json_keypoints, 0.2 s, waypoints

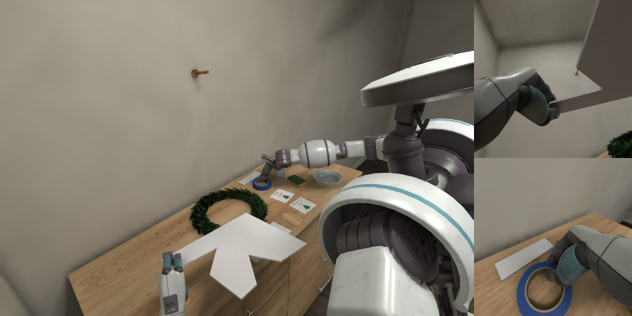R 836 -381 25, 37 25 -90, 57 -82 0, 15, tips 22 34 153, 32 71 155, 6 69 153. L 527 387 213, 85 -50 -17, -15 8 -98, 0, tips 22 -44 152, 29 -63 154, 7 -65 152. Camera -5 591 805, 66 -60 -44, -70 -71 -7
{"right": {"points": [792.0, -411.6, 133.0, 825.8, -367.0, 25.4, 846.0, -395.9, 25.5], "thumb": [22.0, 34.4, 153.3], "index": [31.7, 70.9, 155.1], "middle": [6.3, 69.2, 153.2]}, "left": {"points": [425.3, 447.5, 233.9, 525.4, 388.0, 203.2, 528.4, 386.4, 222.9], "thumb": [22.1, -43.8, 152.4], "index": [28.8, -63.3, 153.6], "middle": [6.9, -64.7, 152.0]}}

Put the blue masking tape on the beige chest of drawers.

{"right": {"points": [791.8, -411.9, 142.9, 819.8, -358.6, 35.4, 851.8, -404.7, 35.5], "thumb": [22.0, 25.7, 153.3], "index": [30.6, 85.3, 154.6], "middle": [6.2, 84.4, 153.3]}, "left": {"points": [426.1, 446.2, 234.8, 526.2, 386.8, 204.0, 529.2, 385.1, 223.7], "thumb": [27.4, -61.1, 147.0], "index": [28.9, -52.4, 148.8], "middle": [7.0, -55.6, 146.6]}}
